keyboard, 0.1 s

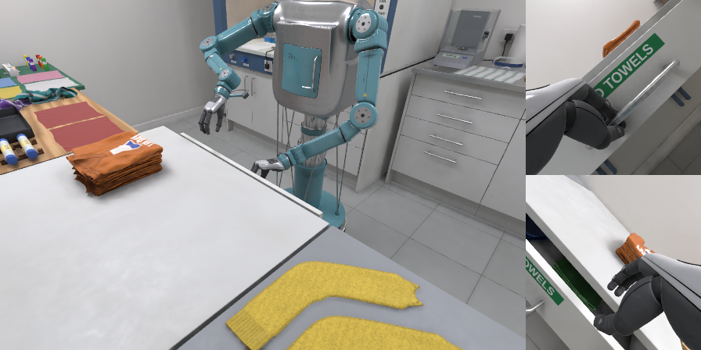R -203 497 1110, -12 98 -18, -56 -21 -80, 44, tips 15 17 124, 21 76 125, 4 77 125. L -47 658 963, -56 77 -30, 67 64 38, 0, tips 14 -41 123, 21 -48 124, 4 -45 120. Base. Camera 1364, 0 54 84, 100 0 0

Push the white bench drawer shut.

L> a5 s5
